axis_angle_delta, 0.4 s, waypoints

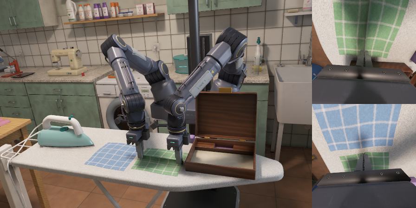R 528 -119 897, 0 0 -100, -100 3 0, 2. L 534 45 896, 0 0 -100, -100 2 0, 2. Base. Camera 1332 304 1436, -87 -36 -34, -35 93 -10

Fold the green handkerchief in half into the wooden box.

right position: -0.3 0.7 7.6; gripper: 0.0
left position: -0.3 0.6 7.7; rotation: -0.23 -0.92 -0.31 0.2; gripper: 0.5
base: 0.0 0.0 0.0
